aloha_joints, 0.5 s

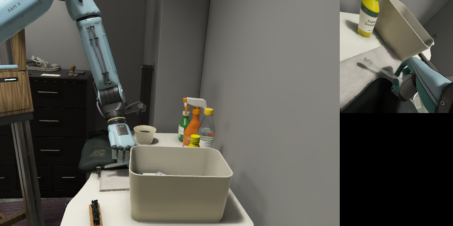R joints -72 44 -13 121 114 -31 -32, 569 314 750, 0 0 -100, 91 -41 0, 0, tips 18 35 106, 20 56 108, 6 44 63, -10 42 56, -22 41 51. Torso joints 565. Camera 1139 -286 1166, -55 79 -27, 81 59 8
[-1.249, 0.765, -0.222, 2.104, 1.988, -0.543, -0.551, 0.01, 0.018, 0.035, 0.106, 0.020, 0.056, 0.108, 0.006, 0.044, 0.063, -0.010, 0.042, 0.056, -0.022, 0.041, 0.051, 0.565]

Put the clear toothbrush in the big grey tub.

[-1.115, 0.537, -0.131, 2.025, 2.277, -0.805, -0.868, 0.00, 0.018, 0.039, 0.103, 0.020, 0.050, 0.105, 0.006, 0.044, 0.063, -0.010, 0.042, 0.056, -0.021, 0.041, 0.052, 0.565]
